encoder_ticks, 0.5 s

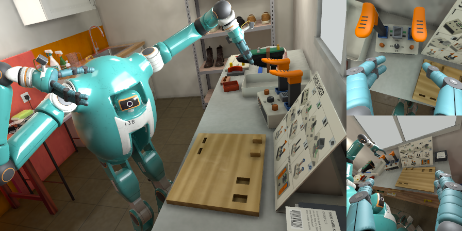R joints 37 67 48 137 -63 85 -53, 295 -225 445, 54 76 -37, 68 -65 -34, 126, tips 0 -75 146, 12 74 147, -12 74 147. L joints 90 95 -54 108 -93 99 -18, 462 431 319, 30 25 -92, 63 -78 -1, 78, tips 0 48 145, 12 -47 147, -12 -47 147. Torso joints 469. Base. Camera 1030 -527 644, -69 57 -44, 70 69 -20
2468,2811,2589,3609,1332,3019,1448,126,0,-75,146,12,74,147,-12,74,147,3076,3132,1432,3274,994,3175,1848,78,0,48,145,12,-47,147,-12,-47,147,469,0,0,2048

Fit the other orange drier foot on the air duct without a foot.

done
